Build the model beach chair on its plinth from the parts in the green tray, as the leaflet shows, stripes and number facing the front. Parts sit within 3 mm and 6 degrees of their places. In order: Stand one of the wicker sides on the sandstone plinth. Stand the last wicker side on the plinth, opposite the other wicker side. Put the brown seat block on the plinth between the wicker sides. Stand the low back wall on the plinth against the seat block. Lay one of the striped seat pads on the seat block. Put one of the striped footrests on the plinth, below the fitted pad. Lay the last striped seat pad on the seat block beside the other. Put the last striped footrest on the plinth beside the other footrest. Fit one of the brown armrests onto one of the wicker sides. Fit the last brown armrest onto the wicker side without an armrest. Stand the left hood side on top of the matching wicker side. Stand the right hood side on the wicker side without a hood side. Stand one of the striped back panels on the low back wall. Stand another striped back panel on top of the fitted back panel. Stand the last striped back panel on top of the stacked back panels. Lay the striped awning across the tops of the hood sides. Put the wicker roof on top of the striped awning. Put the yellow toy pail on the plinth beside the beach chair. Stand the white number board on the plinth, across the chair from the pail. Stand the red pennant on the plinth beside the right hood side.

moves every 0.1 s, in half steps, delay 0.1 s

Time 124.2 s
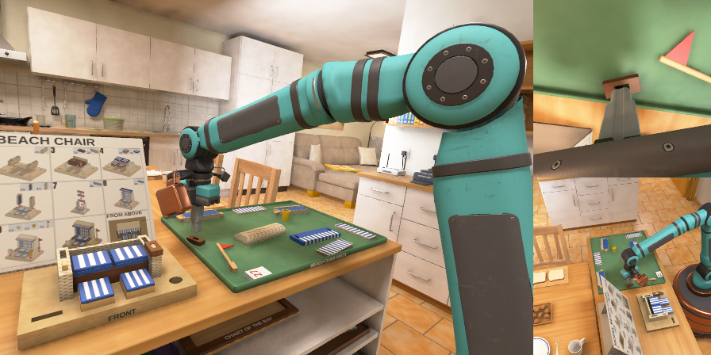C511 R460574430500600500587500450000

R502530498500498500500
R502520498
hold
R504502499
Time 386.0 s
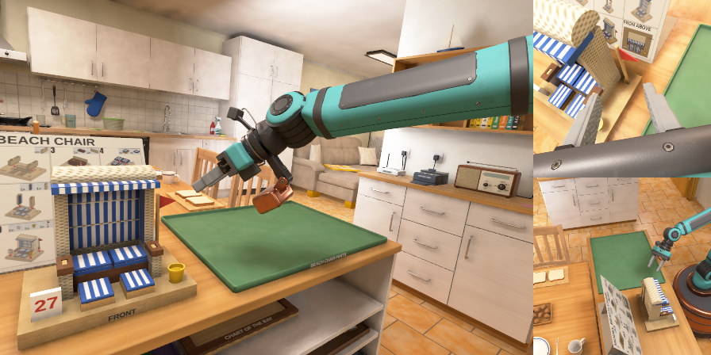C511 R470534395426565517522500597050

hold
hold
hold
hold
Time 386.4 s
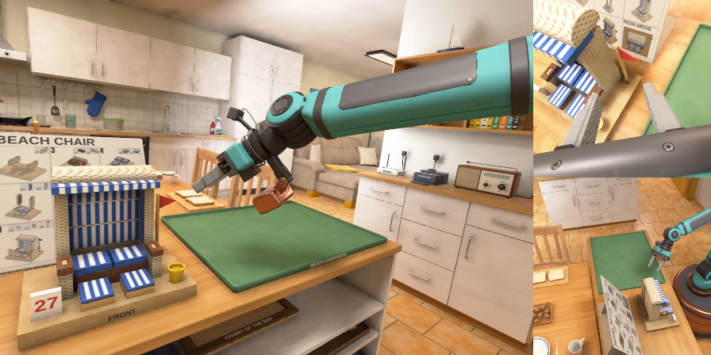C511 R470534395426565517522500597050

hold
hold
hold
hold
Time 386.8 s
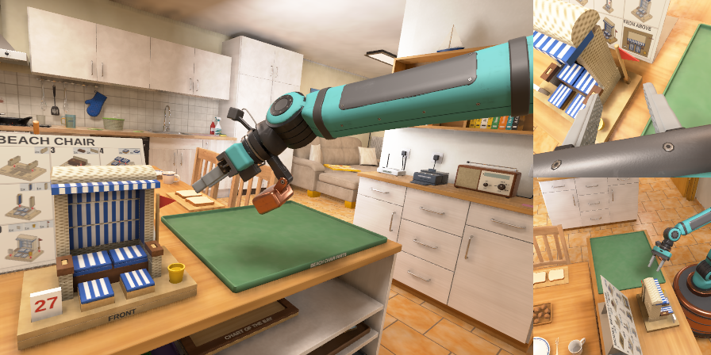C511 R470534395426565517522500597050

done
